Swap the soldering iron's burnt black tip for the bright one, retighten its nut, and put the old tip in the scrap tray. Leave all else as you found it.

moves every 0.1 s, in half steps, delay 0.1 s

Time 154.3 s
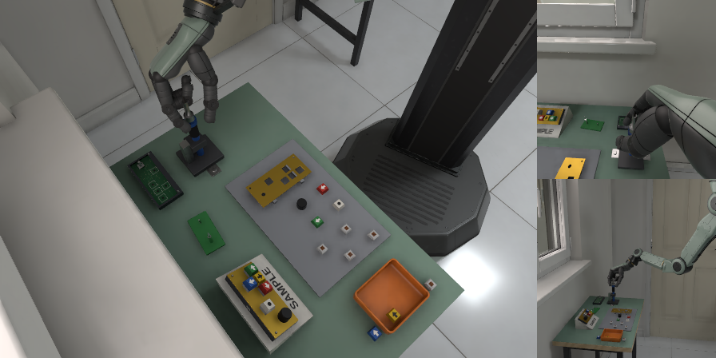C562 R465639350523583450409499458011t520535648i520578650m508552588r486548580e565597400

R458500519i500501500
R473502548
R470496553t493503500
R484494554t489508499
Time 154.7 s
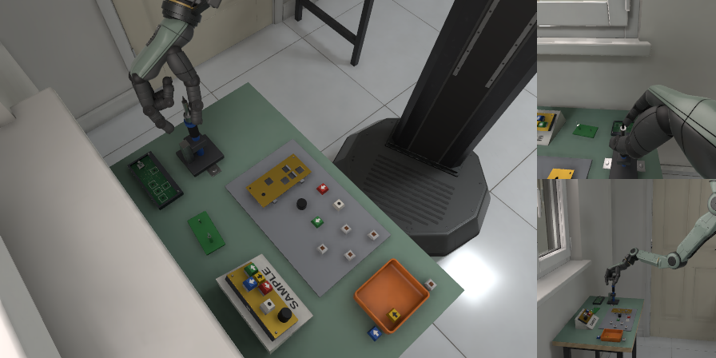C562 R457639351524583449410500457021t530525650i521577650m508553590r486548580e555590400

R522496552t489515497
R560504535t496508498
R557500492t500501499
R535496455t502498500
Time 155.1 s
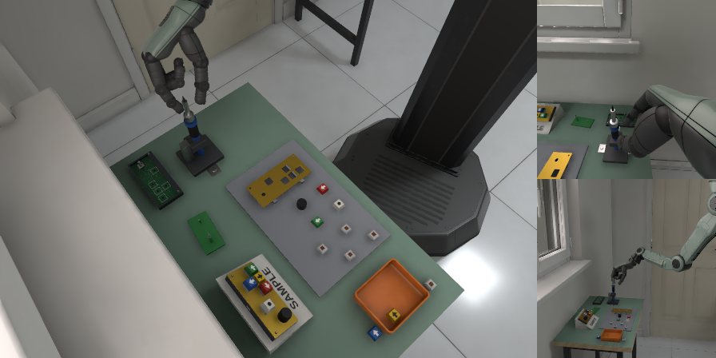C562 R463639361523583449409499458010t517537648i521578650m508553590r486548580e561594404

R524500452t502498501
R523504450i501494500
R488506450i502488499
R446498454i501491499
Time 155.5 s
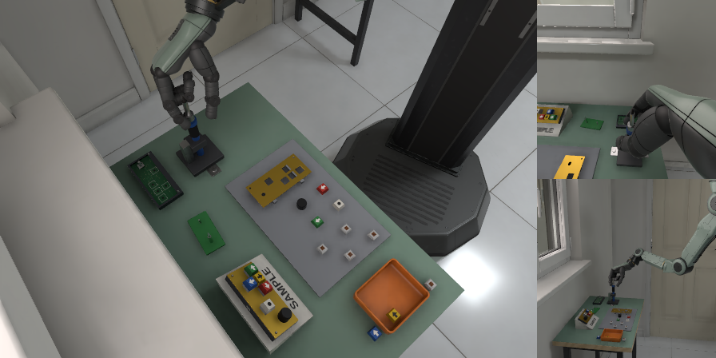C562 R465639350523583450409499458012t519535649i521578651m508552589r486548580e563596399

R445496492i500499499
R467502535
R474500552
R471496552t491505498
